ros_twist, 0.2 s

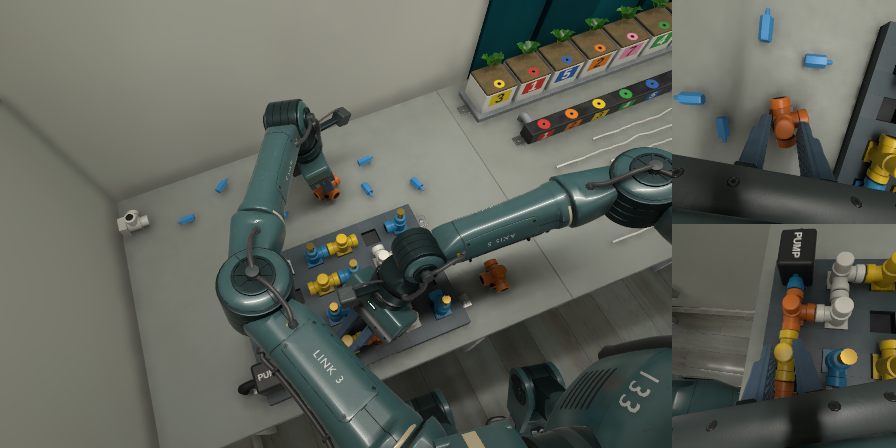R 287 289 75, -26 57 -78, 91 42 0, 20. L 609 258 59, 2 -21 -98, -99 -13 0, 29. Base. Camera 147 300 798, 44 -5 -90, -24 -97 -6

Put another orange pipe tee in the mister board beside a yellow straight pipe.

right_twist: {linear: {x: -0.001, y: 0.000, z: -0.031}, angular: {x: 0.00, y: 0.00, z: 0.00}}
right_gripper: {position: 0.017}
left_twist: {linear: {x: 0.000, y: 0.000, z: 0.000}, angular: {x: 0.00, y: 0.00, z: 0.00}}
left_gripper: {position: 0.018}
cmd_vel: {linear: {x: 0.000, y: 0.000}, angular: {z: 0.00}}
